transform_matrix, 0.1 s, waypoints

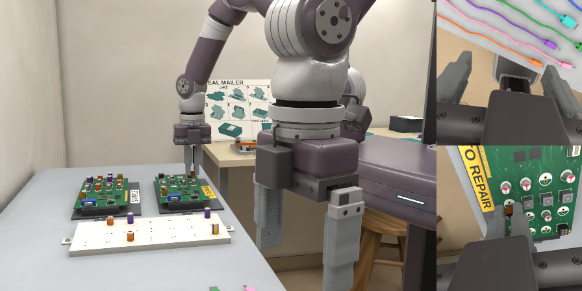R 232 -523 44, 0 0 -100, 96 -29 0, 11. L 430 149 132, 0 0 -100, 0 -100 0, 94. Base. Camera 687 447 319, -47 -86 -19, -88 48 0
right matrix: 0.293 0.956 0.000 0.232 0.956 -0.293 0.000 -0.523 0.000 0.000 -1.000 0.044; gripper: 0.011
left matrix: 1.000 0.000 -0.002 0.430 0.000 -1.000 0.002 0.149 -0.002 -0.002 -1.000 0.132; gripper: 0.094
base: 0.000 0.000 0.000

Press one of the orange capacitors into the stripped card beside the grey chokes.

right matrix: 0.302 0.953 0.003 0.232 0.953 -0.302 0.003 -0.523 0.004 0.002 -1.000 0.031; gripper: 0.000
left matrix: 1.000 0.000 -0.001 0.430 0.000 -1.000 0.001 0.149 -0.001 -0.001 -1.000 0.132
